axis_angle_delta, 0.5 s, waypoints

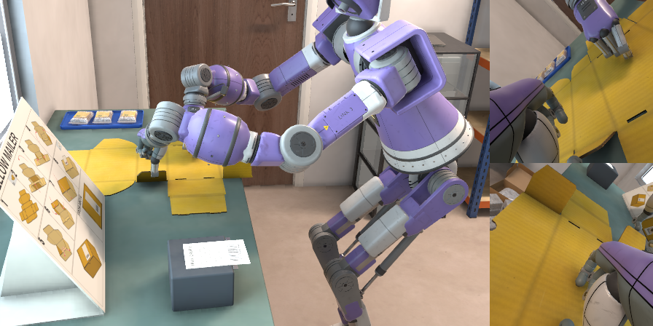R 532 -29 819, 2 -3 -100, 18 98 -3, 29, tips 16 16 107, 16 76 106, 6 44 75, -10 40 66. L 657 149 871, 23 -14 -96, -16 97 -18, 29, tips 15 -17 107, 16 -77 107, 6 -44 74, -10 -40 66. Base. Camera 613 1393 1480, -14 -89 -44, -99 14 2

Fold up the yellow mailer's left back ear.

right position: -0.1 -0.1 -1.6; rotation: -0.51 0.84 -0.17 0.9; gripper: 3.8; thumb: 0.1 -0.3 0.0; index: -0.3 1.5 0.5; middle: 0.0 0.0 0.0; ring: 0.0 0.0 -0.1
left position: 0.3 -5.1 0.6; rotation: -0.95 0.31 -0.07 0.8; gripper: 2.6; thumb: 0.2 -0.1 -0.1; index: 0.0 0.0 0.0; middle: 0.0 0.0 -0.1; ring: 0.0 0.0 0.0
base: 0.0 0.0 0.0
